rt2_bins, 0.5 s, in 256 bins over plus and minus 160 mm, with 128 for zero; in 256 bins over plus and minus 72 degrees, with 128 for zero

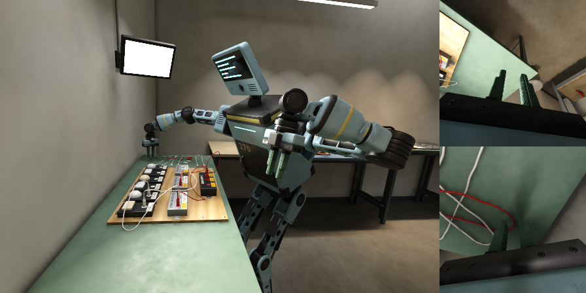R 448 -729 17, 0 0 -100, 99 17 0, 21. L 368 418 244, 20 1 -98, -3 100 0, 27. Base. Camera 826 845 443, -51 -83 -21, -86 52 5

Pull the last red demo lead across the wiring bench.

0 128 128 123 128 128 128 207 128 128 128 128 128 128 193 128 128 128
